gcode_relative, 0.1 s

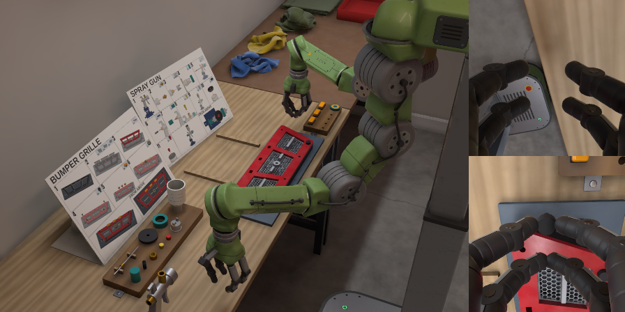R 473 -372 107, -1 -1 -100, -100 0 1, 13, tips 19 -14 147, 18 15 147, -18 6 146, -18 -6 146. L 346 480 117, 0 0 -100, 96 -27 0, 29, tips 18 23 146, 18 -23 146, -18 -23 146, -18 23 146. Base. Camera -100 1379 1209, 35 -74 -58, -91 -42 0

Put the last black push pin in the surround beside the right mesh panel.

T1 G91 G1 X9.6 Y16.4 Z-0.5 A0.0 B0.0 C0.0 S0.0
T2 G91 G1 X0.0 Y0.0 Z0.0 A0.0 B0.0 C0.0 S29.6
